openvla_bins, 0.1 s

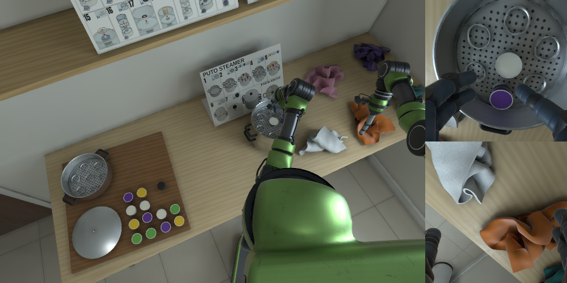R 657 -109 1076, 5 37 93, 21 -91 35, 126, tips 0 -75 146, 12 74 147, -12 74 147. L 302 -118 1095, 10 51 85, -46 -74 49, 45, tips 0 31 145, 12 -30 147, -12 -31 147. Base. Camera 1131, -5 -43 -90

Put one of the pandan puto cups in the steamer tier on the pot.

128 128 128 128 128 128 255 128 128 128 128 128 128 128 128 128 113 139 124 128 125 122 90 128 128 128 128 128 128 128 128 128 128 128 128
